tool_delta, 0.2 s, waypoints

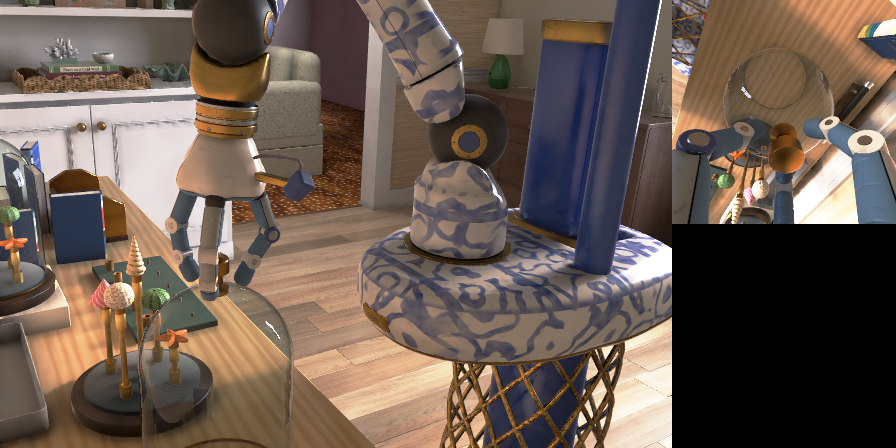R -115 279 631, -8 100 -5, -86 -10 -51, 43, tips 0 -30 146, 26 15 147, -26 15 147. Base. Camera 547, 1 33 94, 100 -4 0

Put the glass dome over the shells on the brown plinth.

R500500500500500500484t500508500i491495500m508496499 B500500500
